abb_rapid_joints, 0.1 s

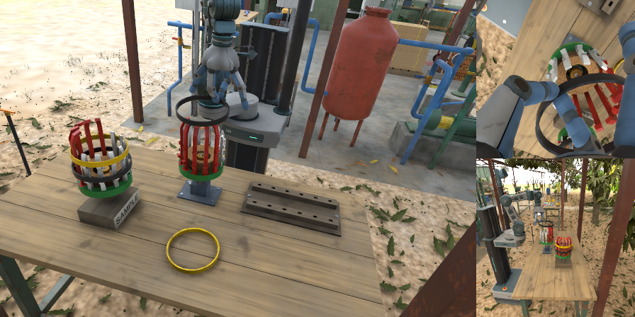R joints 32 -53 -23 113 -19 90 50, 389 8 349, 0 0 -100, 99 -17 0, 0, tips 0 -8 156, 97 0 155, 0 9 157, -97 0 156. Torso joints 566. Base. Camera 1211 314 714, -80 -21 -56, -32 94 10
MoveAbsJ [32.5,-53.0,-23.2,112.8,-19.4,90.4,49.7], vmax, fine, tool0;
g_MoveTo 0.0;
Set_thumb [0.0,-7.6,156.3];
Set_index [97.4,0.0,155.5];
Set_middle [0.0,8.9,156.9];
Set_ring [-97.0,0.0,155.9];
Set_torso [565.6];
Set_base [0.0,0.0,0.0];

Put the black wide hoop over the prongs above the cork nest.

MoveAbsJ [20.1,-35.0,-29.3,118.9,-13.0,90.4,35.7], vmax, fine, tool0;
Set_thumb [0.0,6.7,147.4];
Set_index [98.0,0.0,155.4];
Set_middle [0.0,-16.7,138.2];
Set_ring [-97.7,0.0,156.0];
